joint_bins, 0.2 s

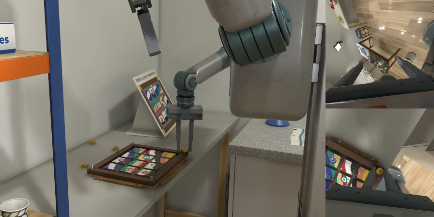R joints 33 80 -68 132 59 -71 -47, 340 -417 43, 0 0 -100, -98 -20 0, 31. L joints 157 16 -134 132 150 -99 75, 273 261 519, -41 65 -64, -1 -70 -71, 128. Torso joints 876. Base. Camera 35 999 539, 26 -94 -23, -96 -27 1

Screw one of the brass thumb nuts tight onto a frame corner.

131 128 124 128 128 128 42 62 128 128 128 128 128 128 128 255 128 128 128 128
